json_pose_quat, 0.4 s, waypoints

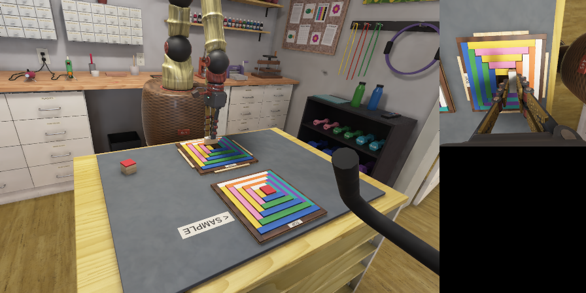R 432 66 954, 0 0 -100, -99 -17 0, 18. Base. Camera 1253 -233 1322, -83 34 -44, 34 94 9
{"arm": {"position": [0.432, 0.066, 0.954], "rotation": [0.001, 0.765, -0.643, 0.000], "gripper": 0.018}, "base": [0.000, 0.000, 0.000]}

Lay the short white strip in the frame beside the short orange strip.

{"arm": {"position": [0.432, 0.066, 0.943], "gripper": 0.013}}
